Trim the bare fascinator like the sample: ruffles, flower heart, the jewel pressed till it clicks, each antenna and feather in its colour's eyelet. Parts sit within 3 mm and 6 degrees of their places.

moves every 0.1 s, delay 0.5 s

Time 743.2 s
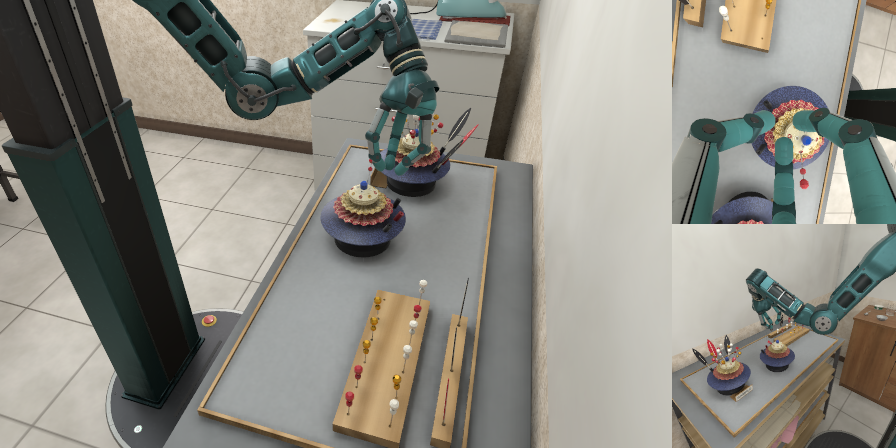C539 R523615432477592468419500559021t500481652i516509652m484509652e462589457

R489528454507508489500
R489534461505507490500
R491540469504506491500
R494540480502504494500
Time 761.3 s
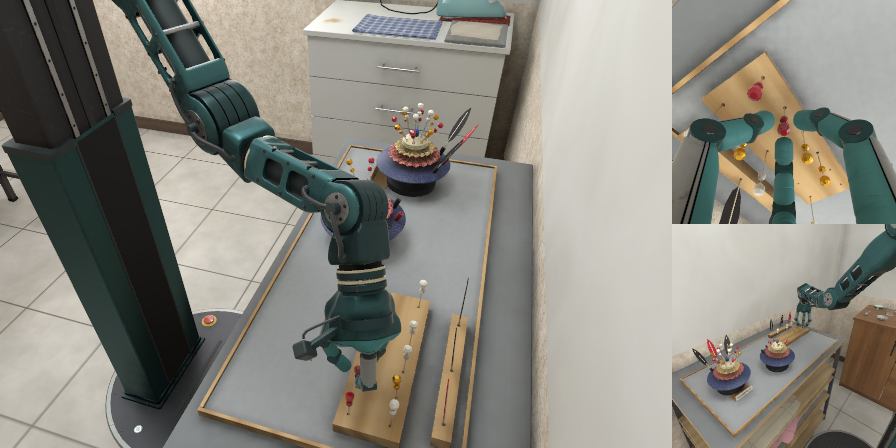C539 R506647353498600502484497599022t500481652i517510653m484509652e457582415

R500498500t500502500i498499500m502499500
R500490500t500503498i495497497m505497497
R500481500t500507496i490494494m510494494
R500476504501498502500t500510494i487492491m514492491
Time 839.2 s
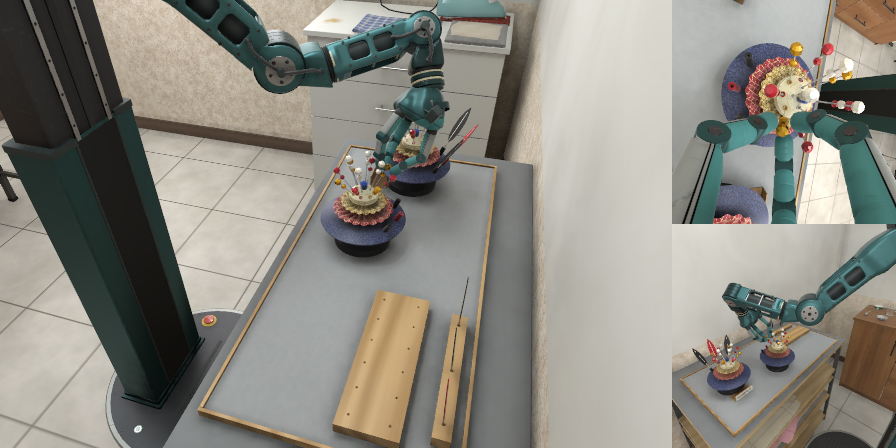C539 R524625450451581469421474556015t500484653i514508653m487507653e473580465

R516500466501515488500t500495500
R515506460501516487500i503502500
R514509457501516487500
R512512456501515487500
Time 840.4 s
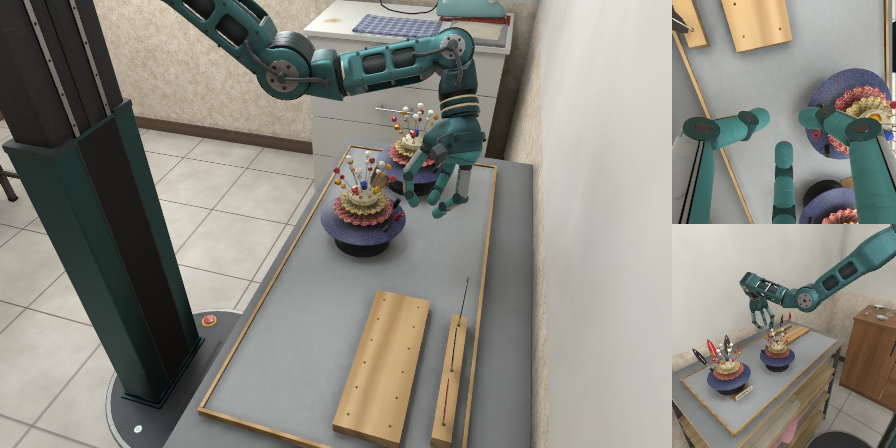C539 R539626419476597490452497588032t500476653i521512652m479512653e479576448

hold
hold
hold
hold
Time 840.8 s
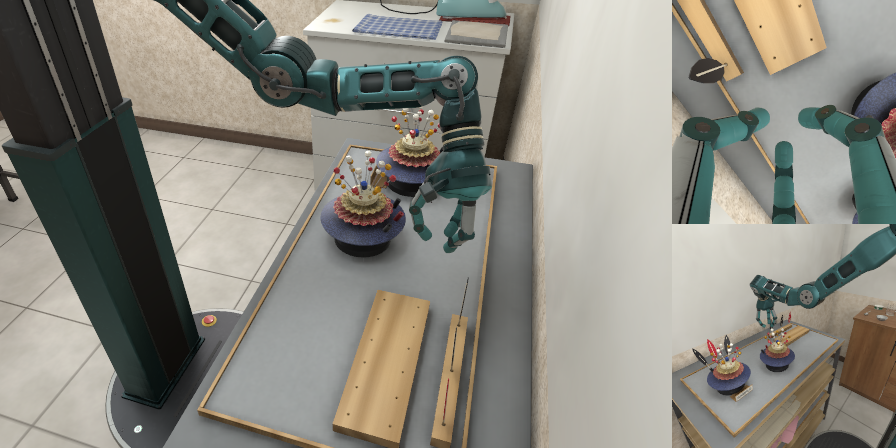C539 R543631405490599495471502596032t500476653i521512652m479512653e479575440

hold
hold
R500499500e501505500
Re501509500
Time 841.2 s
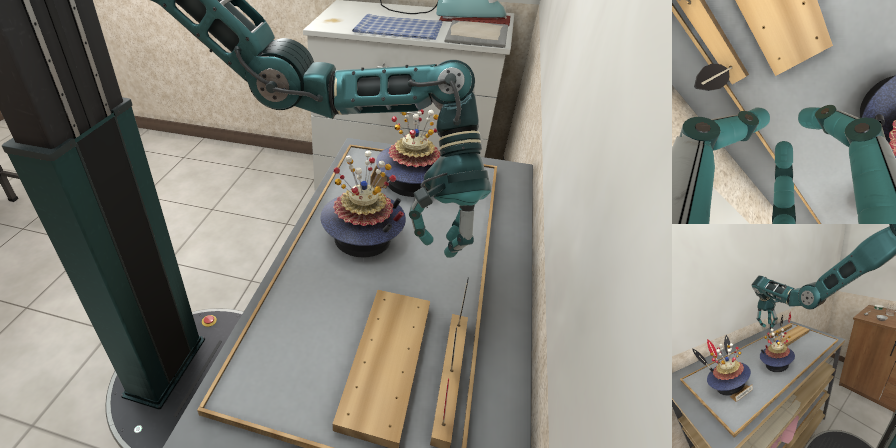C539 R543632404493600495473503596032t500476653i521512652m479512653e478575439

Re502513499
Re502514499
Re502516499
Re503517499
Re504517499
Re504516499
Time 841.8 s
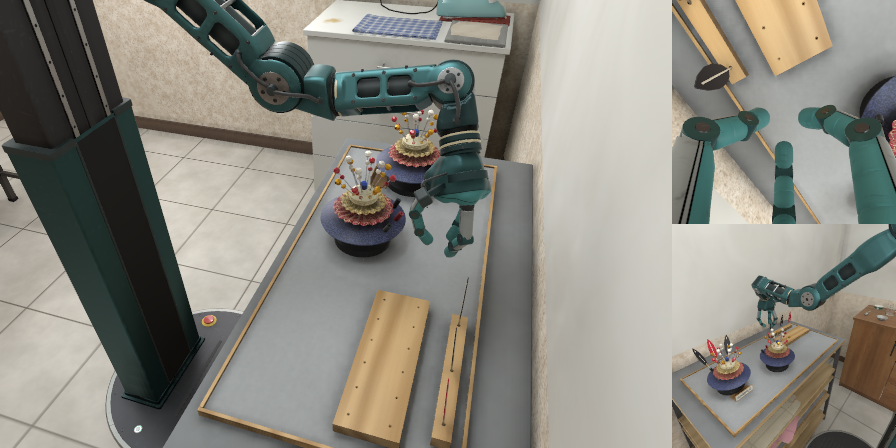C539 R543632404493600495473503596032t500476653i521512652m479512653e478577439

Re504516499
Re505516499
Re505516499
Re506515499
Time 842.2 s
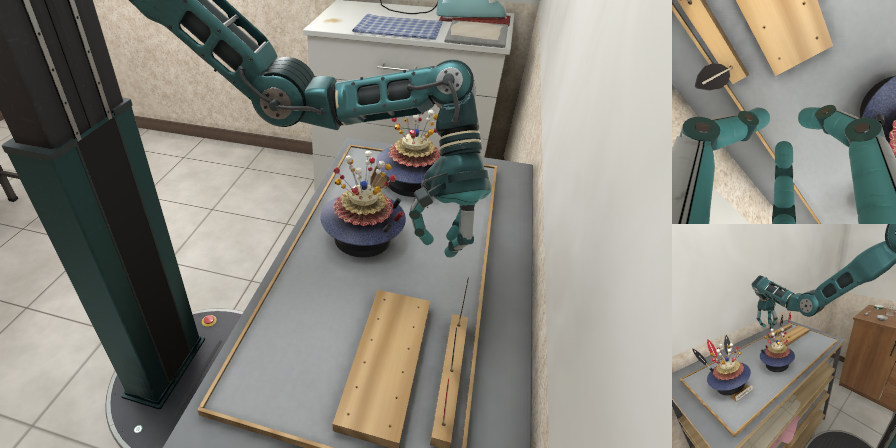C539 R543632404493600495473503596032t500476653i521512652m479512653e478584439

Re506515499
Re506515498
Re506514498
R500500500e506513498
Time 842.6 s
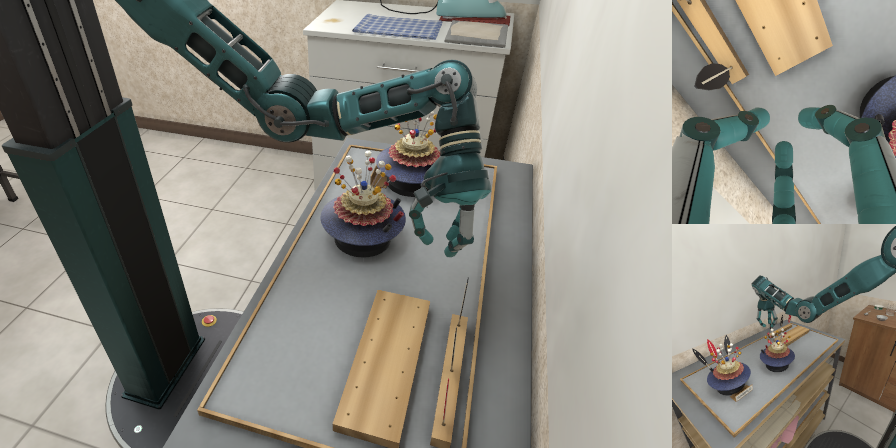C539 R543632404493600495473503596032t500476653i521512652m479512653e480591439

Re505510499
Re504507499
R500500500
R500501500e502502499
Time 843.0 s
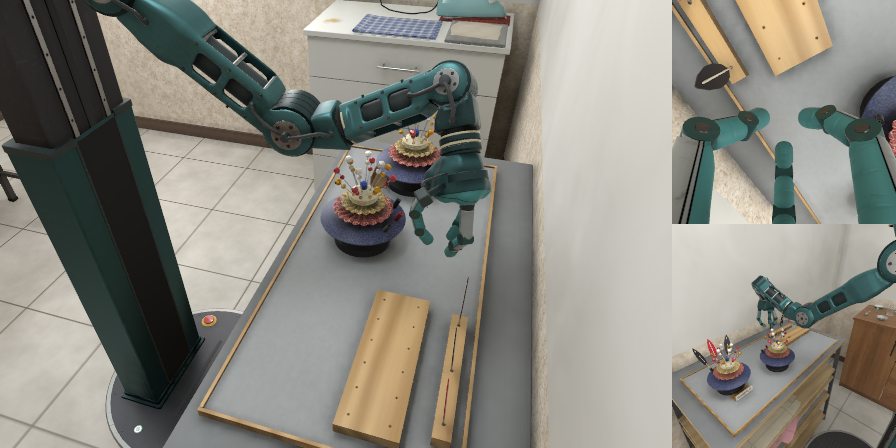C539 R543632404493600495473503596032t500476653i521512652m479512653e482597438

hold
hold
hold
R509503500500501500500
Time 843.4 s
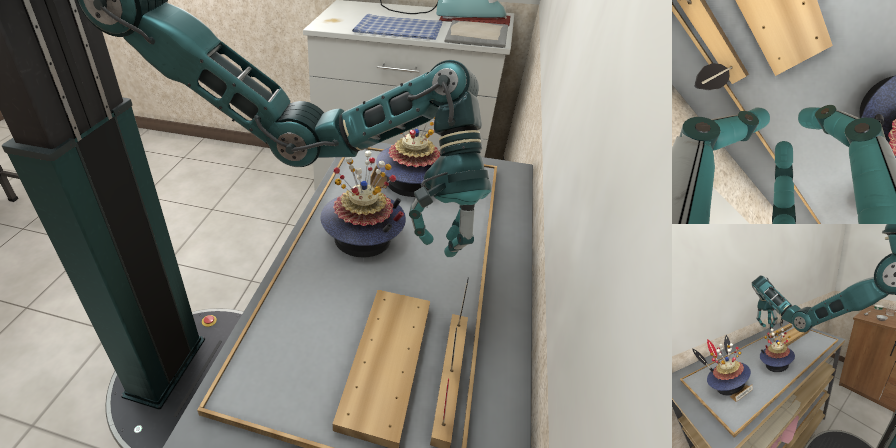C539 R543632404493600495473503596032t500476653i521512652m479512653e483602438

R519506500500502499500
R530509497500502498500
R533512491500502498500
R525514483500503498500
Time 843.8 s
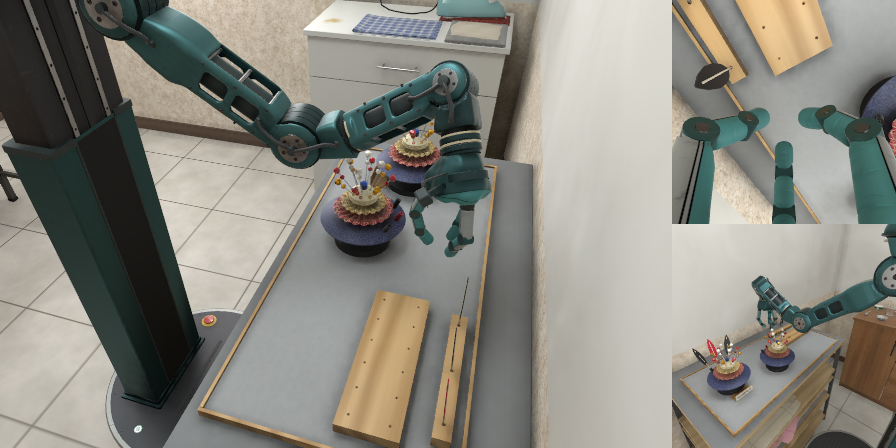C539 R543632404493600495473503596032t500476653i521512652m479512653e484602438

R512515475500503497500
R496515468500503497500
R486514465500502497500
R484514469500502498500
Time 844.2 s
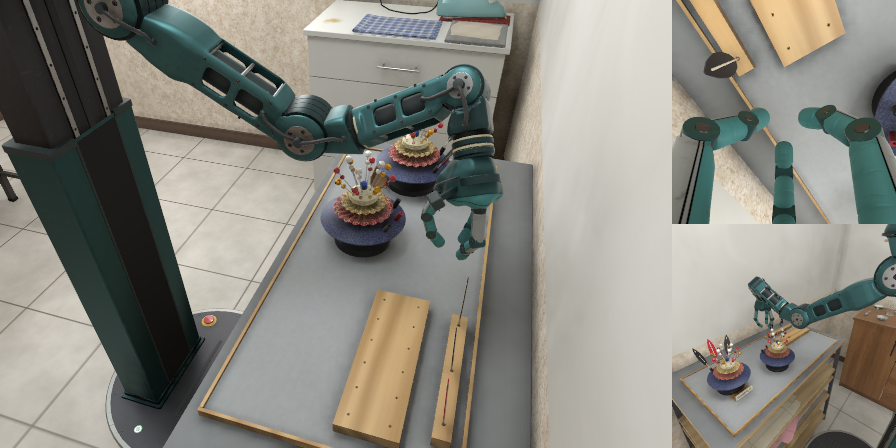C539 R550634403494600495475503597032t500476653i521512652m479512653e488597438

R489513476
R493511483
R495509488
R497506493
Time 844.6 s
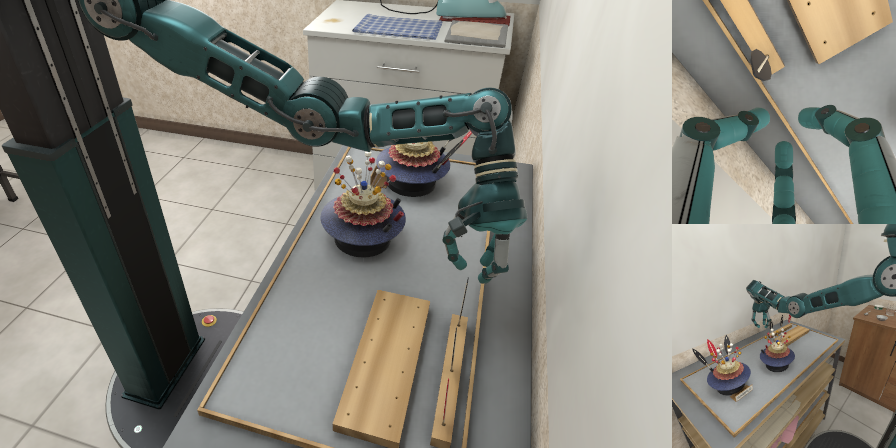C539 R556640394496600495479504598032t500476653i521512652m479512653e491589432

hold
hold
hold
R500499501t500503500i498499500m503498500
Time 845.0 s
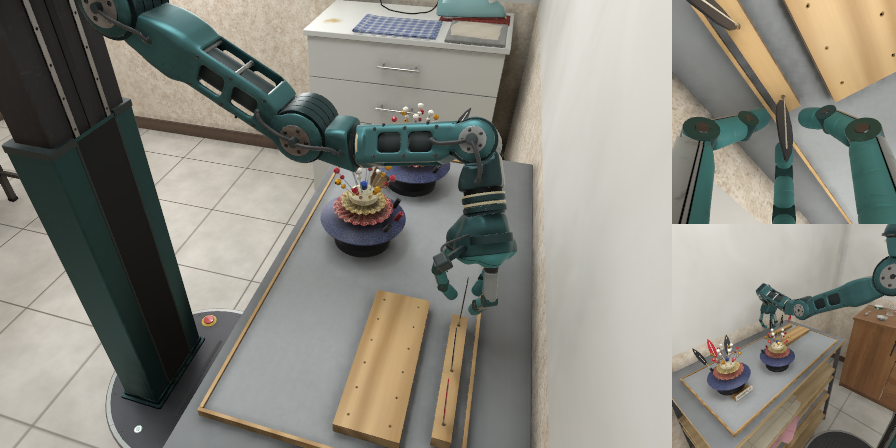C539 R551645384498600495481504598032t500476653i521512652m479512653e487593427

Rt500506500i496497500m505497500
R499500502
Rt500506500i496497500m505497500
R499500502501500499500t500505500i495497500m505497500
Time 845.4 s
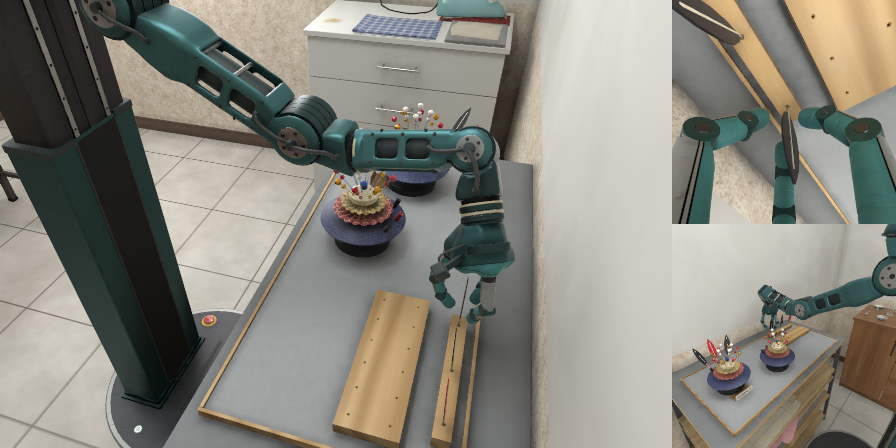C539 R550646382498600495481504598032t500476653i521512652m479512653e486593426

Rt500505500m505497500
R500500500500500500500t500506500i495497500m505497500
R500500500t500505500i495497500m505497500
Rt500506500i495497500m505497500
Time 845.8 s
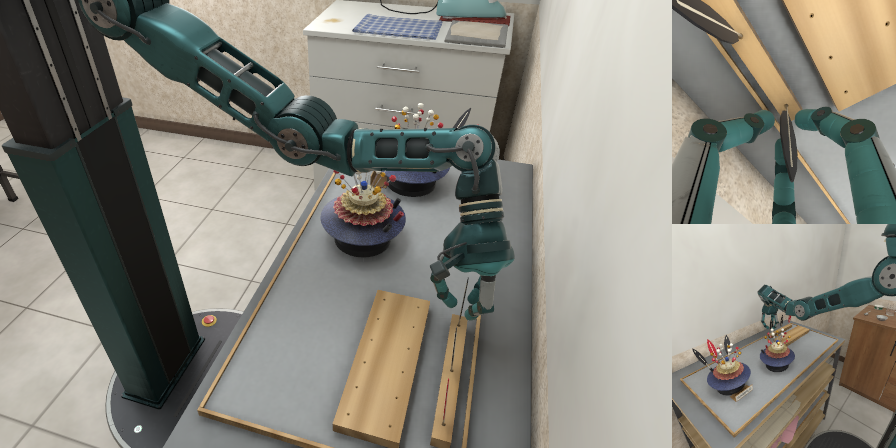C539 R550646382498600495481504598022t500481653i517510653m483510653e486594426

Rt500506500i495497500m505497500
Rt500502499i498499499m502499499
R500498500t500504497i493496495m507496495
R500490501t500508495i488493492m512493492
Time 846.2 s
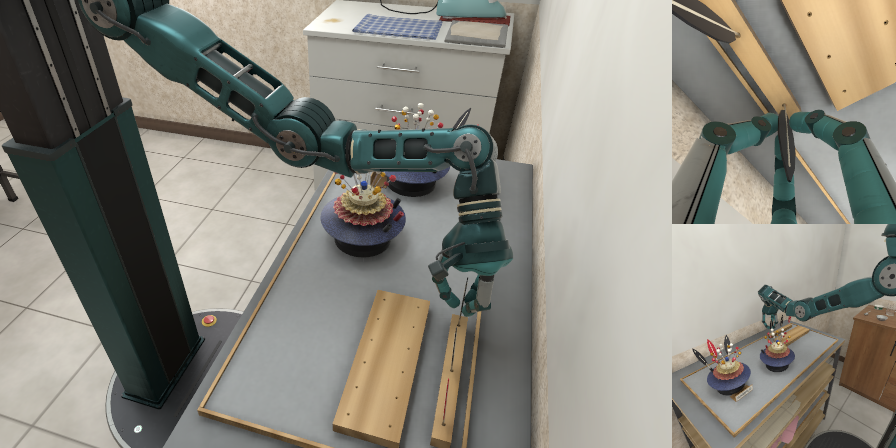C539 R549646383498600496481504598009t500488653i512507653m489506653e486594427

R501480502t500511494i485492491m514492491
R502476508500499501500
R502477516501497503500
R503481532501493507500
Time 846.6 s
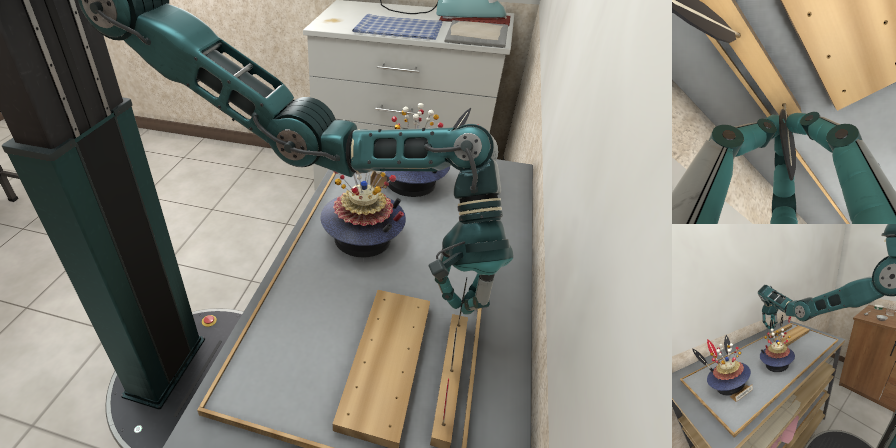C539 R549646383498600496481504598003t500492653i510506653m492505653e486594427

R504486546502489510500
R504489556502487511500
R502491557502486512500
R498492558502486512500
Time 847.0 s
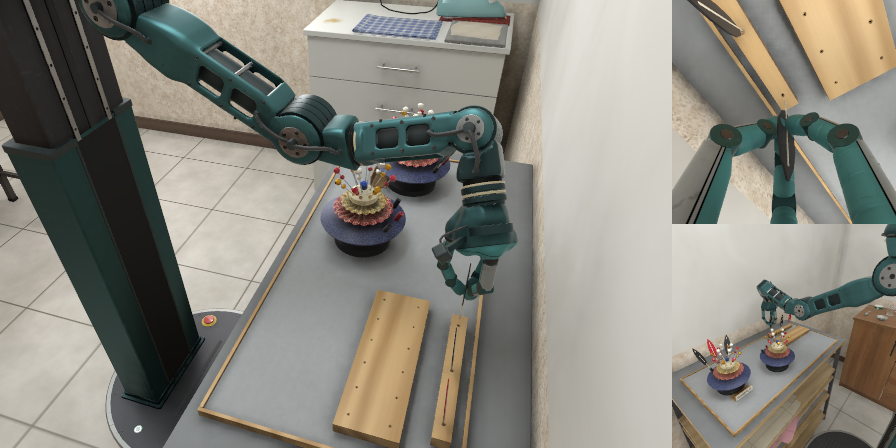C539 R550639385498600496480504598000t500492652i509505652m494504652e487593427

R496493558502486513500
R493493557501486513500
R491492557501485513500
R488492557501485512500
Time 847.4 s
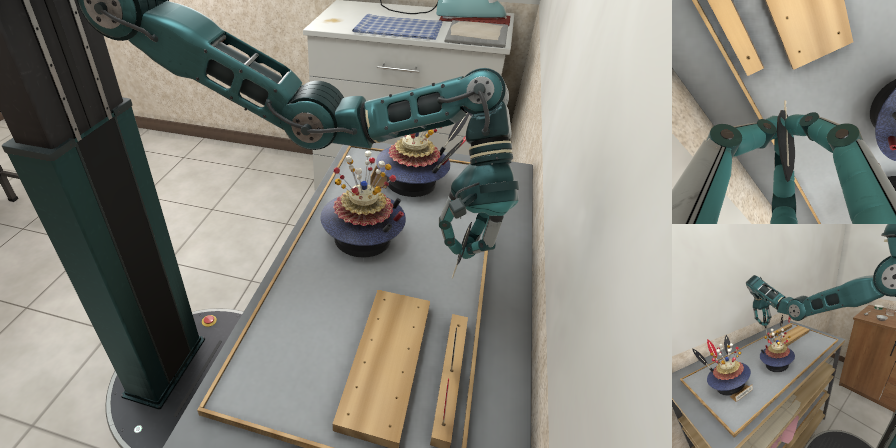C539 R551633404485599497465498594000t500492652i509505652m494504652e491591435

R487493554501486512500
R486495547501488511500
R487497537501490509500
R489501523501493506500
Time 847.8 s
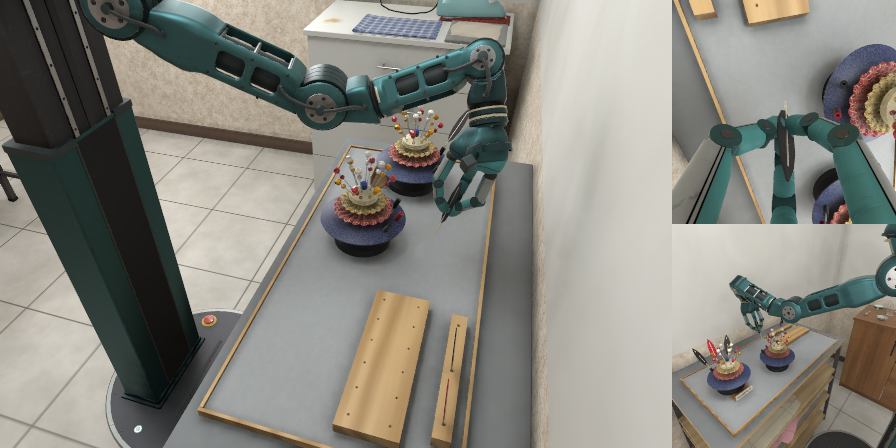C539 R549630427468595493448489585000t500492652i509505652m494504652e494589448

R491504512500496504500
hold
R499501501
hold
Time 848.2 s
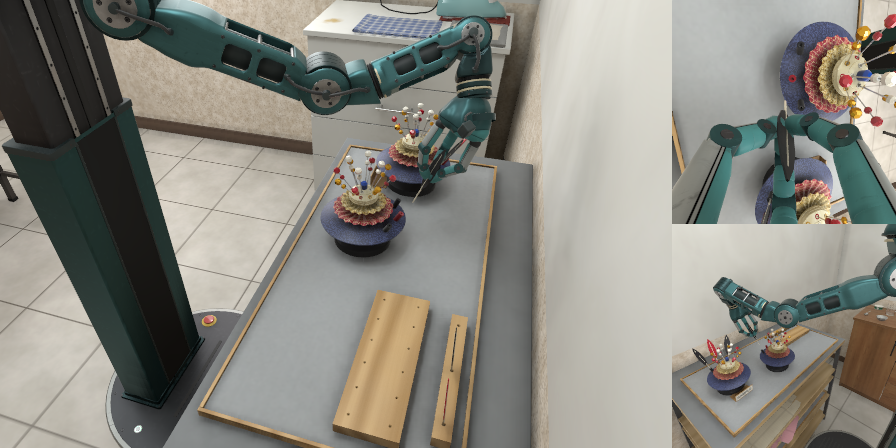C539 R543627448456589487436478573000t500492652i509505652m494504652e494588460

hold
R498503501499499501500
R497505501498499501500
R497505501498499501500
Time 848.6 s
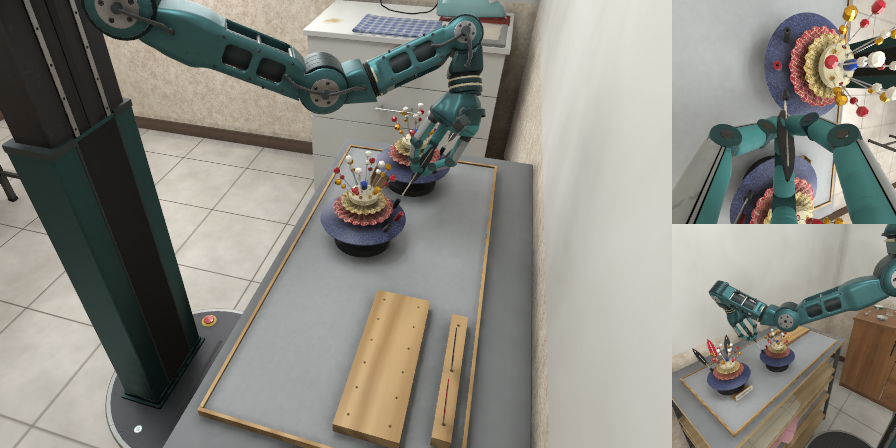C539 R540628453452586485433475570000t500492652i509505652m494503652e493590465

R498504500
R498504500
R498503500
R498502500
R498503499
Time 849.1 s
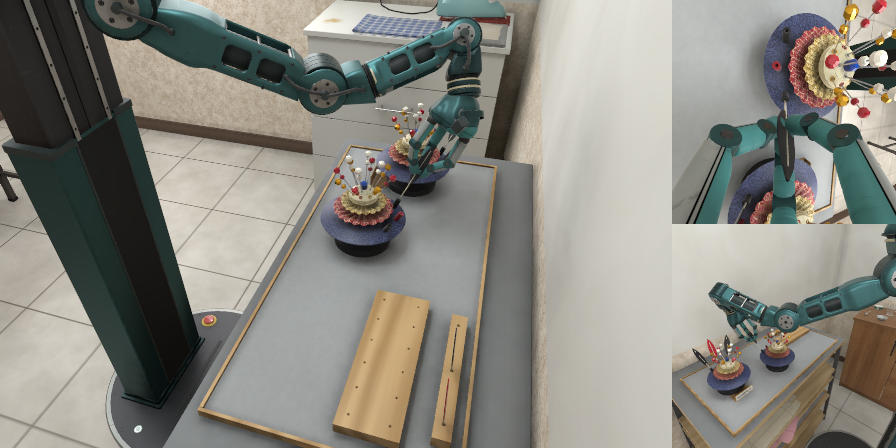C539 R539629453451586483432476570000t500492652i509505652m494503652e492591465

hold
hold
hold
R498504500
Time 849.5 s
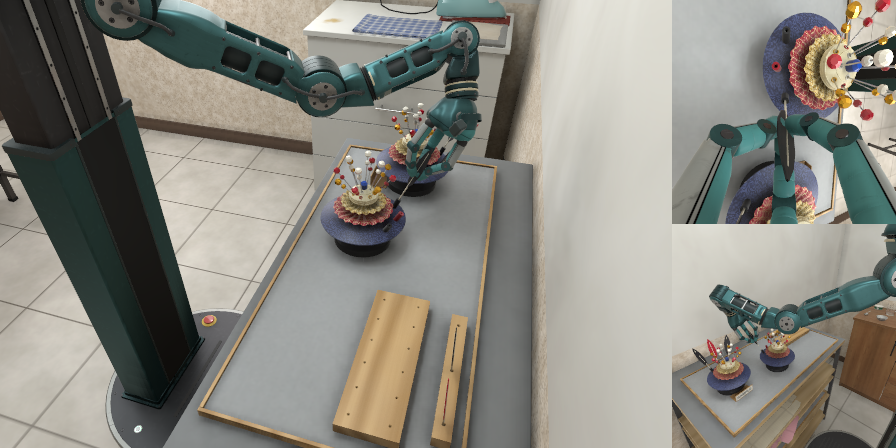C539 R539630453451586482432476570000t500492652i509505652m494503652e491592465

R496507499
R496508499
R498504499
R500503500
R502503500m512493492
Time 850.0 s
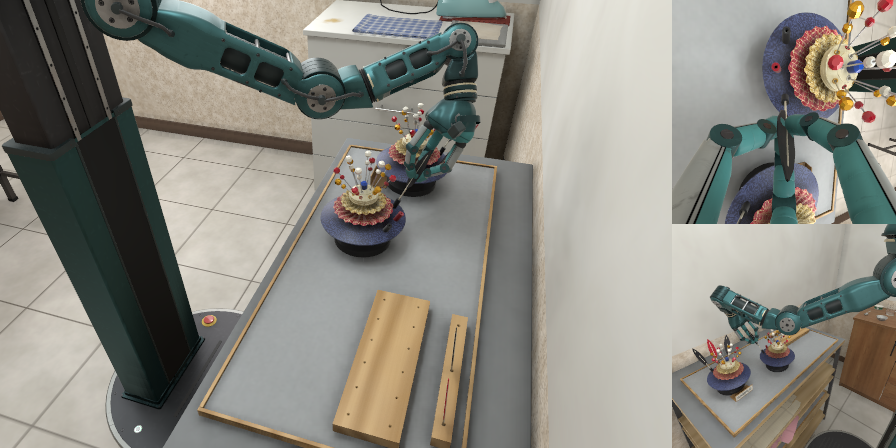C539 R538631453451586482432476570000t500492652i509505652m494503652e491593465

Rt500506496i491495494m508496494
R501501500t500498499i499499498m499501498
Rt500492500i504503500m493504500
Rt500492501i505503501m492504502
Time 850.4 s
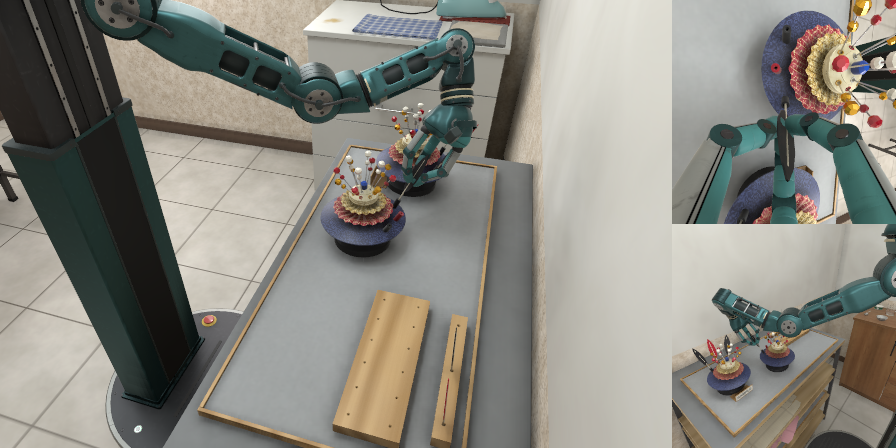C539 R537634452451586482432476570000t500492652i509505652m494503652e490595465

Rt500493501i505503501m493504502
hold
R501500501t500493500i506504500m493504500
Rt500493500i507504500m493504500
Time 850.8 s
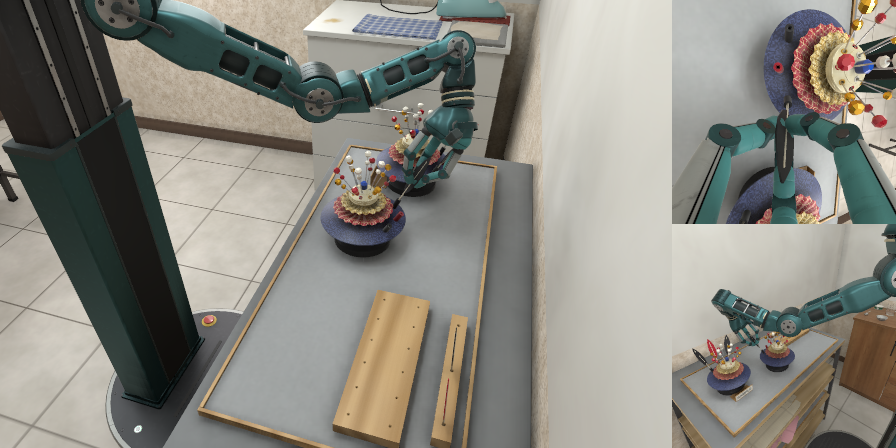C539 R538634452451586482432476570001t500492652i509505652m493504651e490595465

R502500501t500494500
R502501499
R505500491
R508498480
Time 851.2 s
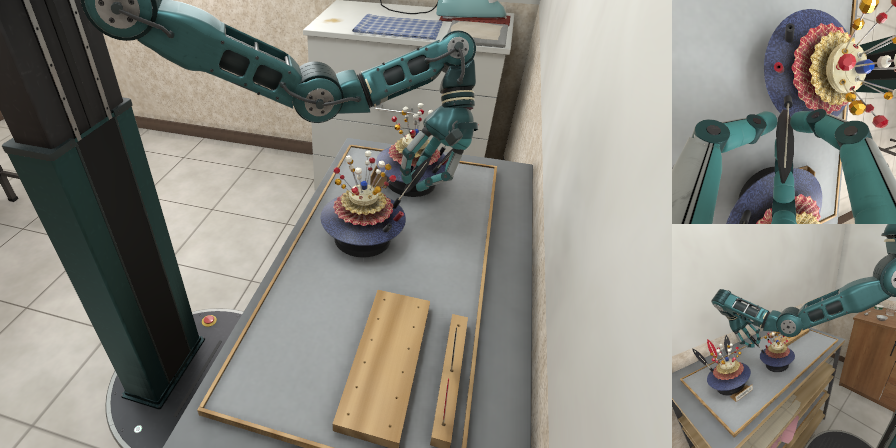C539 R538634452451586482432476570017t500483652i514508653m486508653e490595465

R511494465500501498500
R512490455499502497500
R511484448499504494500
R508480447499505492500
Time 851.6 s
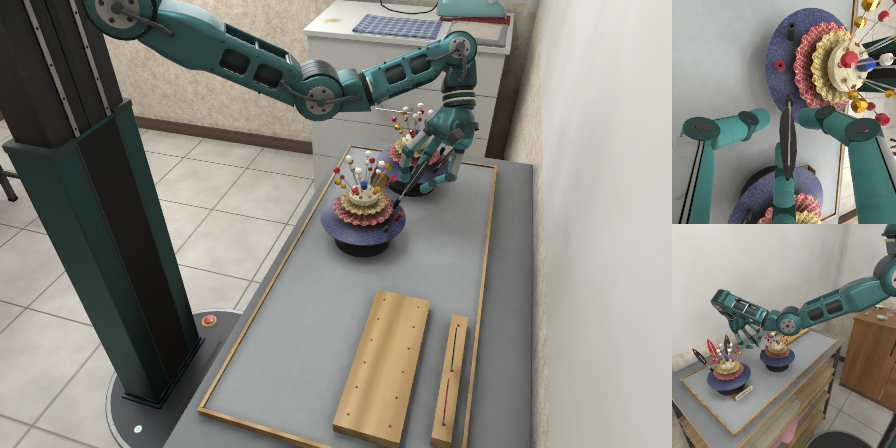C539 R538635453451586482432476570032t500476652i521512653m479512653e490594465

R504479446499507490500
R502479447499507490500
R500480446499508489500
R499481446498508488500
